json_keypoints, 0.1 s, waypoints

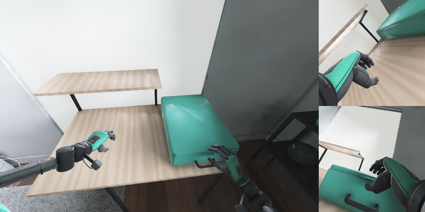R 429 -203 126, 65 66 -37, 44 7 90, 41, tips 15 19 125, 21 75 126, 4 75 126, -13 76 121, -27 78 109. L 431 302 135, 37 -2 -93, -90 26 -36, 40, tips 15 -19 124, 21 -74 125, 4 -75 125, -13 -74 122, -28 -77 109. Base. Head 6 37. Camera 98 9 675, 77 8 -63, 11 -99 0
{"right": {"points": [350.9, -282.4, 170.6, 415.5, -205.3, 98.3, 442.4, -200.8, 153.2], "thumb": [15.0, 18.5, 124.7], "index": [21.2, 74.9, 125.6], "middle": [3.6, 74.9, 125.7], "ring": [-12.9, 75.5, 121.4], "little": [-27.4, 78.0, 108.8]}, "left": {"points": [387.0, 305.2, 246.4, 403.7, 310.4, 123.9, 457.9, 294.6, 145.6], "thumb": [15.0, -18.8, 124.1], "index": [20.9, -73.8, 125.1], "middle": [4.1, -74.7, 125.4], "ring": [-12.9, -74.3, 121.7], "little": [-27.6, -77.0, 109.4]}, "base": [0.0, 0.0, 0.000], "head": [0.107, 0.653]}

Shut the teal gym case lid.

{"right": {"points": [323.2, -296.2, 171.2, 385.2, -218.8, 95.7, 415.3, -213.6, 155.8], "thumb": [14.9, 15.4, 124.7], "index": [21.2, 77.1, 125.6], "middle": [3.6, 77.1, 125.7], "ring": [-12.9, 77.5, 121.4], "little": [-27.4, 80.1, 108.8]}, "left": {"points": [386.4, 305.3, 246.2, 402.6, 310.6, 123.4, 457.9, 294.5, 145.6], "thumb": [15.2, -17.5, 125.2], "middle": [4.1, -73.8, 125.3], "little": [-27.6, -77.1, 109.4]}, "base": [-0.1, 0.0, 0.000], "head": [0.108, 0.655]}
